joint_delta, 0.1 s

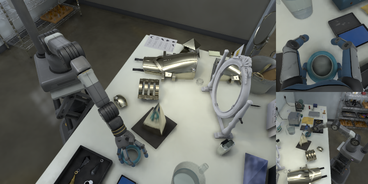R joints 77 64 63 3 7 133, 174 -645 57, 17 -70 -69, -79 32 -52, 104, tips 0 -50 126, 38 0 125, 0 68 123, -67 0 123. Torso joints 296. Camera 66 -910 865, 26 56 -78, 90 -43 -1

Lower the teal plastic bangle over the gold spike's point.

R501485504499512501498t500486497i526500498m500494499r504500500
